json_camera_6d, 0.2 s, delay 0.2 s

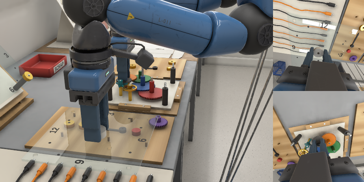R -38 -48 1037, 1 91 41, 23 -40 89, 14. L -71 67 622, 2 91 41, 22 -40 89, 33. Base. Camera 440, -1 -91 -40
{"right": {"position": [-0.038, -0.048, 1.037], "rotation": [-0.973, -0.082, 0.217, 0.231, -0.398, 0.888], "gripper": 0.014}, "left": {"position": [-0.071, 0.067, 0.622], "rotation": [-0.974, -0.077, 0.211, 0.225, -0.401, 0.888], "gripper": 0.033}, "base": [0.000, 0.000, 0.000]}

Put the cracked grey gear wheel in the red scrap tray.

{"right": {"position": [-0.038, -0.052, 1.035], "rotation": [-0.973, -0.084, 0.216, 0.232, -0.397, 0.888], "gripper": 0.000}, "left": {"position": [-0.071, 0.067, 0.622], "rotation": [-0.974, -0.077, 0.212, 0.225, -0.402, 0.887], "gripper": 0.000}, "base": [0.000, 0.000, 0.000]}
